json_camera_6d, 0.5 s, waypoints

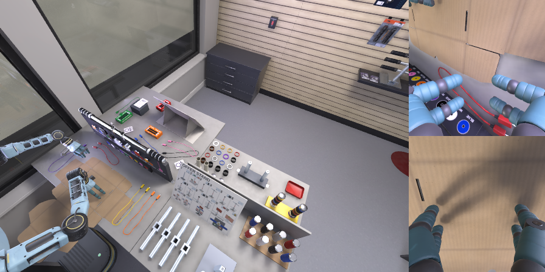R -724 355 1124, -3 62 79, -85 -43 30, 112, tips 18 -66 131, 19 66 131, -19 66 131, -19 -66 131. L -860 146 1248, 51 68 52, -77 10 62, 37, tips 19 27 111, 19 -26 111, -19 -26 111, -19 26 111. Base. Camera 1930, 3 -62 -79
{"right": {"position": [-0.724, 0.355, 1.124], "rotation": [-0.524, 0.661, -0.537, -0.851, -0.429, 0.302], "gripper": 0.112, "thumb": [0.018, -0.066, 0.131], "index": [0.019, 0.066, 0.131], "middle": [-0.019, 0.066, 0.131], "ring": [-0.019, -0.066, 0.131]}, "left": {"position": [-0.860, 0.146, 1.248], "rotation": [-0.372, 0.723, -0.582, -0.774, 0.104, 0.625], "gripper": 0.037, "thumb": [0.019, 0.027, 0.111], "index": [0.019, -0.026, 0.111], "middle": [-0.019, -0.026, 0.111], "ring": [-0.019, 0.026, 0.111]}, "base": [0.000, 0.000, 0.000]}

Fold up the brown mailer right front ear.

{"right": {"position": [-0.725, 0.369, 1.141], "rotation": [-0.523, 0.659, -0.541, -0.852, -0.425, 0.307], "gripper": 0.112, "thumb": [0.018, -0.066, 0.131], "index": [0.019, 0.066, 0.131], "middle": [-0.019, 0.066, 0.132], "ring": [-0.019, -0.066, 0.131]}, "left": {"position": [-0.857, 0.175, 1.280], "rotation": [-0.364, 0.730, -0.579, -0.777, 0.104, 0.620], "gripper": 0.037, "thumb": [0.019, 0.027, 0.111], "index": [0.019, -0.027, 0.111], "middle": [-0.019, -0.027, 0.111], "ring": [-0.019, 0.026, 0.111]}, "base": [0.000, 0.000, 0.000]}
